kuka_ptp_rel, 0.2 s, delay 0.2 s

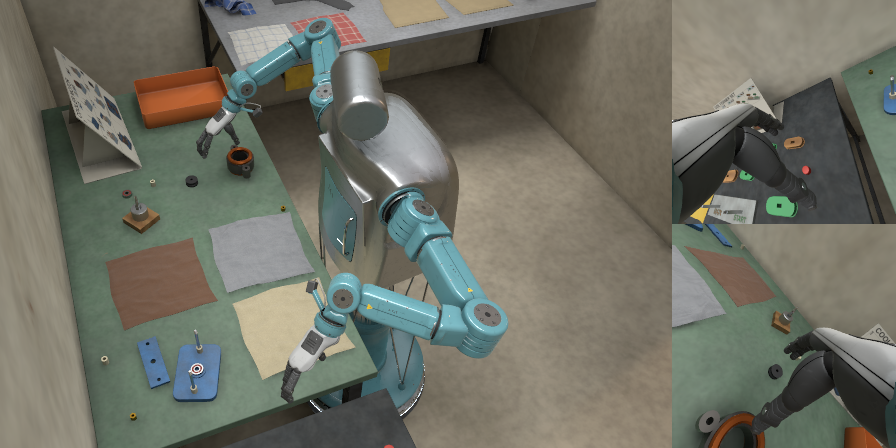R joints 81 115 -99 119 90 -31 -9, 312 -503 143, 0 0 -100, 99 17 0, 96, tips 15 -12 123, 21 106 124, 4 107 125. L joints 119 93 -101 131 64 -84 65, 400 430 282, 0 0 -100, -88 -47 0, 96, tips 15 12 123, 21 -106 124, 4 -106 125. Torso joints 345. Base. Camera 663 1081 1512, -30 -61 -73, -91 41 3

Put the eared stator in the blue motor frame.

SET_base({forward 0.0, left 0.0, turn_left -2.73})
